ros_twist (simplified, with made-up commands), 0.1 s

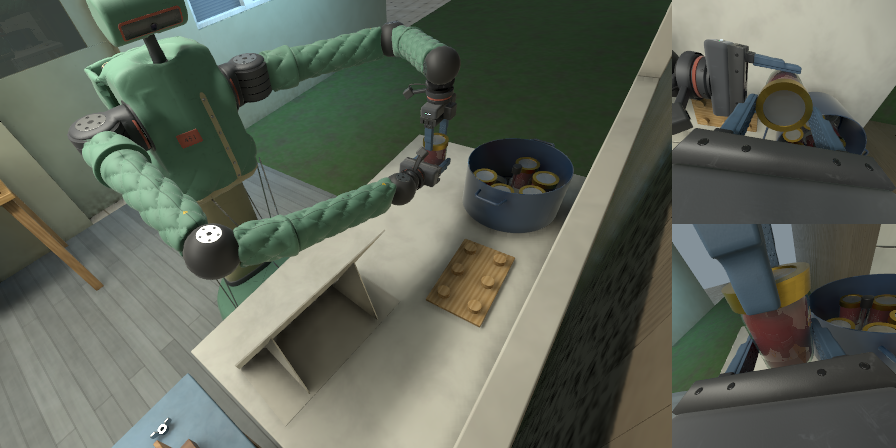R 663 487 990, -16 98 -14, 99 16 0, 67. L 666 480 1062, 0 0 -100, -14 99 0, 71. Base. Camera 1180 -261 1621, -60 40 -70, 66 74 -14

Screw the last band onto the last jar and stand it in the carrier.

right_twist: {linear: {x: 0.000, y: 0.000, z: 0.000}, angular: {x: 0.00, y: 0.00, z: 0.00}}
right_gripper: {position: 0.107}
left_twist: {linear: {x: 0.000, y: 0.000, z: 0.000}, angular: {x: 0.00, y: 0.00, z: 0.00}}
left_gripper: {position: 0.061}
cmd_vel: {linear: {x: 0.000, y: 0.000}, angular: {z: 0.00}}
